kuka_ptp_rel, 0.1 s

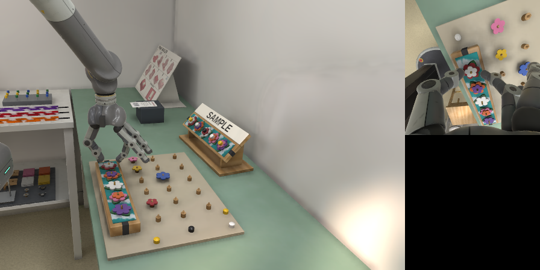R joints -47 20 -3 122 -12 43 40, 385 310 83, 3 0 -100, 99 -11 3, 36, tips 0 -31 176, 30 118 162, 0 28 178, -30 116 164. Torso joints 706. Base. Camera 512 -727 585, 14 92 -38, 99 -13 7

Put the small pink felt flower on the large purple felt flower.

PTP_REL {A1 0.49, A2 0.98, A3 0.80, A4 -1.84, A5 -0.51, A6 0.75, A7 -3.09}
GRIP(37.0)
SET_index({index_x 0.0, index_y 0.9, index_z -1.0})
SET_ring({ring_x 0.0, ring_y 0.9, ring_z -1.2})
